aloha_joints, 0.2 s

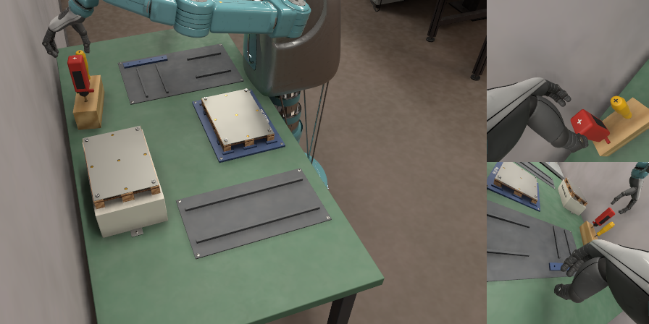R joints 86 73 -78 133 87 -55 1, 391 -199 124, 0 0 -100, 52 85 0, 26, tips 15 26 124, 24 67 126, 6 67 125. L joints 115 22 -98 58 83 -66 36, 693 170 250, 0 0 -100, -100 5 0, 72, tips 15 -4 124, 23 -90 125, 6 -91 125. Torso joints 292. Base. Camera 444 1470 1016, -14 -70 -70, -98 19 0
[2.000, 0.381, -1.715, 1.005, 1.451, -1.152, 0.630, 0.75, 0.015, -0.004, 0.124, 0.023, -0.090, 0.125, 0.006, -0.091, 0.125, 1.499, 1.275, -1.369, 2.322, 1.511, -0.968, 0.024, 0.27, 0.015, 0.026, 0.124, 0.024, 0.067, 0.126, 0.006, 0.067, 0.125, 0.292, 0.000, 0.000, 0.000]

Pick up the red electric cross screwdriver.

[1.993, 0.392, -1.717, 1.025, 1.445, -1.143, 0.638, 0.73, 0.015, -0.006, 0.124, 0.023, -0.089, 0.125, 0.006, -0.089, 0.125, 1.499, 1.274, -1.369, 2.321, 1.509, -0.969, 0.026, 0.28, 0.015, 0.026, 0.124, 0.024, 0.068, 0.126, 0.006, 0.068, 0.125, 0.292, 0.000, 0.000, 0.000]
